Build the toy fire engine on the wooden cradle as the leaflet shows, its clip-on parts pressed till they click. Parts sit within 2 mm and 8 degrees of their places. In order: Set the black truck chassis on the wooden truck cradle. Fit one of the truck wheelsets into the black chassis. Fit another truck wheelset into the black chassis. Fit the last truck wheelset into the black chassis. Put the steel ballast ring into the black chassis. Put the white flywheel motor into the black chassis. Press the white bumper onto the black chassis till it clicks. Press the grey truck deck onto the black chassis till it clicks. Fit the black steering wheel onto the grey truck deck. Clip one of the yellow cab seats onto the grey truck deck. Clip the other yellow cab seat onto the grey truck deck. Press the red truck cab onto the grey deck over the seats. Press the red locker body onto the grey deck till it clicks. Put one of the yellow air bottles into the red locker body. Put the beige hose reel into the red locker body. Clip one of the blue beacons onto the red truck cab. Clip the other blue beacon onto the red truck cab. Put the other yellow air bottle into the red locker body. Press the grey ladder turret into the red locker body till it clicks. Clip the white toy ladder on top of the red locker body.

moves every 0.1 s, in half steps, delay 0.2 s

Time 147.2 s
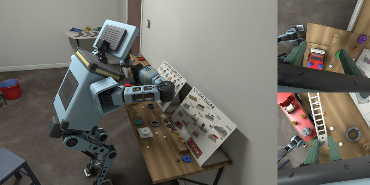C531 R502682570500594535600499501021e545635487 L478684636500600502596500527077e418645679

R461518529502468501500e500512541
R480510515502482501500
hold
R500500500
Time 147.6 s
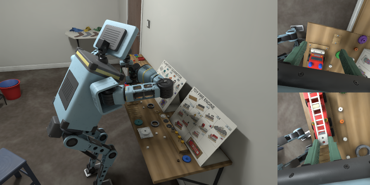C531 R493685576491594534596499526021e545637496 L478684636500600502596500527077e418645679

hold
R500502500
R500506500
R500512500498500499500
R500516500
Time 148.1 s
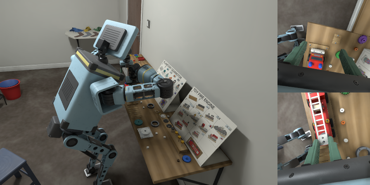C531 R493686576491594534596499526021e545638496 L478684636500600502596500527077e418645679

R500516500
R500514500
R500512500
R498512499
